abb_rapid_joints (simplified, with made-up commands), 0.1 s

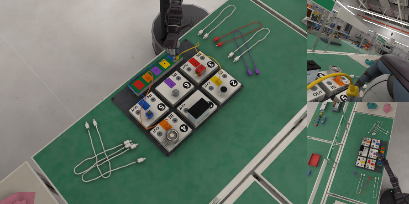R joints -23 39 96 76 16 -48 25, 8 -801 202, 21 -51 -84, -27 -85 45, 4, tips 13 28 104, 13 52 105, 5 38 52, -9 36 47, -18 35 43. Torso joints 735. Base. Camera 83 -1654 1486, -11 43 -90, 99 13 -5
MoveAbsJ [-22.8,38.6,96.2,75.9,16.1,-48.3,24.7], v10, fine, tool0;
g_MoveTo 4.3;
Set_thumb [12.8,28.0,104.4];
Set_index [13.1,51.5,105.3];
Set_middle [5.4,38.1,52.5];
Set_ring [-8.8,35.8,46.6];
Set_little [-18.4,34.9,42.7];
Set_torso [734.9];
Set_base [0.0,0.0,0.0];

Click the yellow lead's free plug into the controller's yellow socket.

MoveAbsJ [-19.7,36.1,100.7,75.8,13.7,-48.7,31.2], v200, fine, tool0;
g_MoveTo 0.0;
Set_thumb [13.6,40.4,100.4];
Set_index [14.8,40.4,101.6];
Set_middle [5.4,38.2,52.4];
Set_ring [-9.0,36.0,46.3];
Set_little [-18.0,34.9,42.8];
Set_torso [733.4];
Set_base [0.1,-0.2,0.0];
